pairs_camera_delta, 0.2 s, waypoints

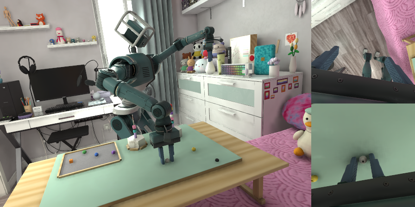R 46 225 753, 11 97 24, -94 18 -30, 29. L 417 -334 1429, 11 97 23, -35 26 -90, 110. Base. Camera 1197, -11 -97 -24

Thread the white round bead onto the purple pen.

R: position x=+0 y=+2 z=+0 rotation rx=+0.4 ry=-0.1 rz=+0.0 grip=-29 | L: position x=+0 y=+0 z=-1 | base forward=+0 left=+0 turn_left=+0.0
